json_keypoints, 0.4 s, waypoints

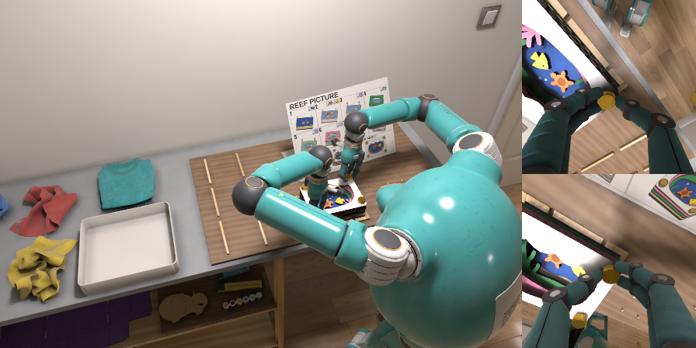R 382 -150 99, -1 1 -100, 6 -100 -1, 16, tips 0 -17 145, 12 16 146, -12 17 146. L 364 46 99, 0 -1 -100, -29 96 -1, 16, tips 0 16 145, 12 -16 146, -12 -17 146. Base. Camera -181 785 1174, 52 -48 -71, -70 -71 -4
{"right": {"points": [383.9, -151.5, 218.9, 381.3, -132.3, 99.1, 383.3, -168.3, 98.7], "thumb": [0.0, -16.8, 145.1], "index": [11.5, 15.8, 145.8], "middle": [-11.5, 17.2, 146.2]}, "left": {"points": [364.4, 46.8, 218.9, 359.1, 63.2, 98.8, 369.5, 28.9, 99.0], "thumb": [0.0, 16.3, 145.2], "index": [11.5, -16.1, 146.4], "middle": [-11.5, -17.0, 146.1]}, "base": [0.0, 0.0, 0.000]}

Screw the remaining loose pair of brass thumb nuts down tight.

{"right": {"points": [383.5, -151.9, 220.4, 373.5, -131.1, 100.9, 389.0, -169.5, 100.1], "thumb": [0.0, -20.1, 145.4], "index": [11.5, 18.9, 146.1], "middle": [-11.5, 20.5, 146.4]}, "left": {"points": [364.0, 46.1, 220.5, 352.1, 62.1, 100.4, 376.1, 28.6, 100.6], "thumb": [0.0, 19.6, 145.5], "index": [11.5, -19.5, 146.5], "middle": [-11.5, -20.3, 146.3]}, "base": [-0.1, 0.0, 0.000]}
